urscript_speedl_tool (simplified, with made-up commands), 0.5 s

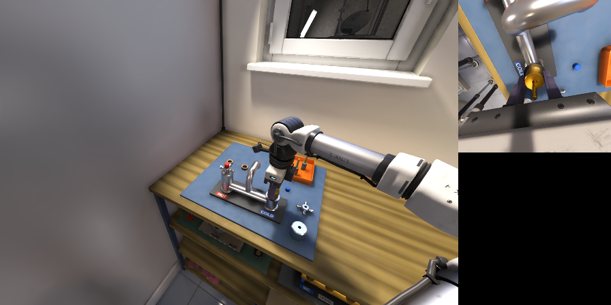R 148 433 392, 0 100 0, 52 0 85, 35. Base. Camera 527, 0 58 82, 100 0 0

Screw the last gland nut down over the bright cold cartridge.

speedl(in_tool([0.000, -0.001, 0.000, 0.00, 0.00, 0.02]), a=5)
rq_move(116)
set_base([0.000, 0.000, 0.000])
